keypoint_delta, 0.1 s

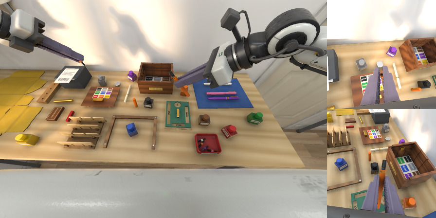R 58 271 300, -64 70 30, 42 0 91, 12. L -337 244 409, 38 79 48, 92 -36 -14, 8. Base. Head 0 56. Camera 452, 0 83 56, 100 0 0

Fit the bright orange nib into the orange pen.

R500500500505500510495500489 L543493492512495493528492492 B500500500 E499500
